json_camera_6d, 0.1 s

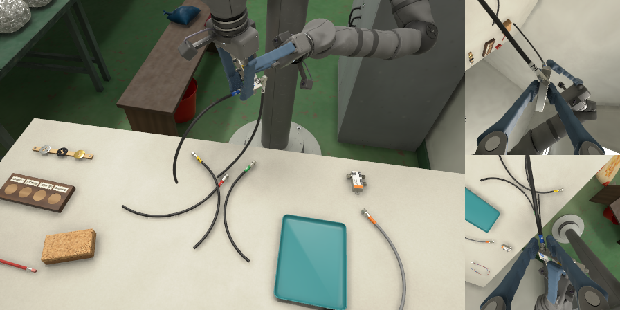R 19 -144 737, 13 54 83, -65 -59 49, 18. L 33 -192 758, -76 44 -47, 45 -16 -88, 16. Camera 753, -4 -62 -78
{"right": {"position": [0.019, -0.144, 0.737], "rotation": [-0.750, 0.604, -0.270, -0.647, -0.587, 0.486], "gripper": 0.018}, "left": {"position": [0.033, -0.192, 0.758], "rotation": [0.459, 0.885, 0.075, 0.453, -0.160, -0.877], "gripper": 0.016}}

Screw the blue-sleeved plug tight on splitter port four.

{"right": {"position": [0.019, -0.144, 0.738], "rotation": [-0.750, 0.605, -0.269, -0.648, -0.587, 0.486], "gripper": 0.018}, "left": {"position": [0.034, -0.192, 0.754], "rotation": [0.400, 0.899, 0.177, 0.503, -0.054, -0.863], "gripper": 0.000}}
